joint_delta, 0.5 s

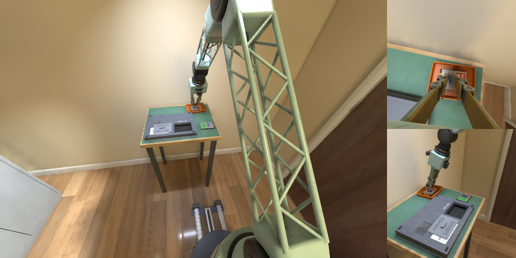R joints -3 43 91 1 26 -3, 992 51 55, 34 3 -94, 8 -100 0, 24. Torso joints 41. Camera 63 198 627, 73 -10 -67, -14 -99 0

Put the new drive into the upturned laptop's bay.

R503463527498516317500
